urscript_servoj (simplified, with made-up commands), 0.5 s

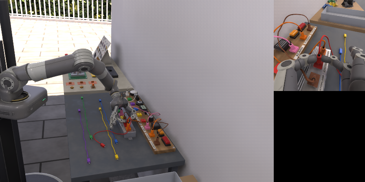R joints -8 68 47 95 114 -113 93, 643 212 78, 56 -60 -56, -73 -68 -1, 10, tips 0 -19 158, 30 102 173, 0 14 160, -30 102 173. Torso joints 772. Base. Camera 910 -1108 863, -15 91 -39, 98 19 6
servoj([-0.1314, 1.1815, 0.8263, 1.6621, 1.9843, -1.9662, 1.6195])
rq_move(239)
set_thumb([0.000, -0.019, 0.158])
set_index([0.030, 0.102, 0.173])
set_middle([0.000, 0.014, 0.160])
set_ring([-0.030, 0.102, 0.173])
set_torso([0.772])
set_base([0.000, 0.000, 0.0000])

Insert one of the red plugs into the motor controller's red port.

servoj([-0.1524, 1.1881, 0.8268, 1.6607, 2.0037, -1.9830, 1.6436])
rq_move(255)
set_thumb([0.000, -0.015, 0.156])
set_index([0.030, 0.104, 0.171])
set_middle([0.000, 0.009, 0.158])
set_ring([-0.030, 0.104, 0.172])
set_base([0.000, 0.000, 0.0002])
